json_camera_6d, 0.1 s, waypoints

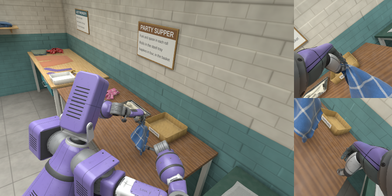R 101 379 1062, -7 88 47, 50 -37 78, 38, tips 15 21 124, 21 73 125, 4 74 125, -12 74 121. L -31 167 1196, 28 75 60, -84 50 -22, 0, tips 14 -41 124, 23 -53 126, 4 -52 126, -13 -47 121. Base. Camera 937, 7 -88 -46
{"right": {"position": [0.101, 0.379, 1.062], "rotation": [-0.861, -0.291, 0.417, 0.504, -0.372, 0.780], "gripper": 0.038, "thumb": [0.015, 0.021, 0.124], "index": [0.021, 0.073, 0.125], "middle": [0.004, 0.074, 0.125], "ring": [-0.012, 0.074, 0.121]}, "left": {"position": [-0.031, 0.167, 1.196], "rotation": [0.466, 0.437, -0.769, -0.838, 0.498, -0.225], "gripper": 0.000, "thumb": [0.014, -0.041, 0.124], "index": [0.023, -0.053, 0.126], "middle": [0.004, -0.052, 0.126], "ring": [-0.013, -0.047, 0.121]}, "base": [0.000, 0.000, 0.000]}

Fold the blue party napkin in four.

{"right": {"position": [0.103, 0.380, 1.059], "rotation": [-0.861, -0.290, 0.417, 0.503, -0.371, 0.781], "gripper": 0.038, "thumb": [0.015, 0.021, 0.124], "index": [0.021, 0.074, 0.125], "middle": [0.004, 0.074, 0.125], "ring": [-0.012, 0.074, 0.121]}, "left": {"position": [-0.036, 0.179, 1.202], "rotation": [0.464, 0.439, -0.769, -0.820, 0.541, -0.187], "gripper": 0.000, "thumb": [0.018, -0.061, 0.115], "index": [0.020, -0.038, 0.120], "middle": [0.005, -0.044, 0.122], "ring": [-0.013, -0.047, 0.121]}, "base": [0.000, 0.000, 0.000]}
